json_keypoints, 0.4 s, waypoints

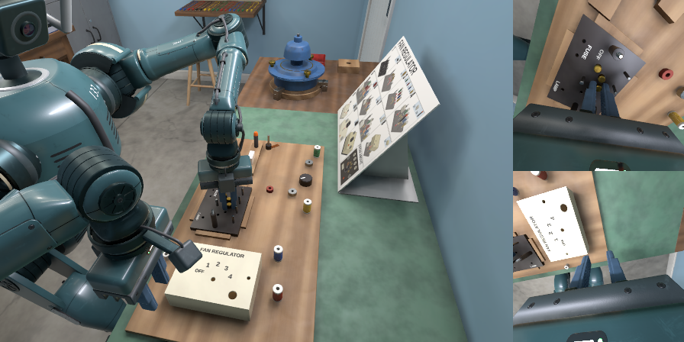R 362 -240 142, 0 0 -100, 0 -100 0, 30. L 386 40 33, 0 -1 -100, 94 34 -1, 10. Base. Camera 560 -424 548, -17 74 -65, 98 20 -3
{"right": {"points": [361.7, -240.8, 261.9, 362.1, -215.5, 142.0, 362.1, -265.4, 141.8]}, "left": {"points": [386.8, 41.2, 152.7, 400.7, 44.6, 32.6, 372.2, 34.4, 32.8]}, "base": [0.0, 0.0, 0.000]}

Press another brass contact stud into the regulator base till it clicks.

{"right": {"points": [361.7, -240.8, 262.4, 362.2, -215.5, 142.5, 362.2, -265.4, 142.3]}, "left": {"points": [386.9, 41.2, 155.7, 396.0, 42.9, 35.6, 376.9, 36.1, 35.8]}, "base": [-0.2, 0.0, 0.000]}
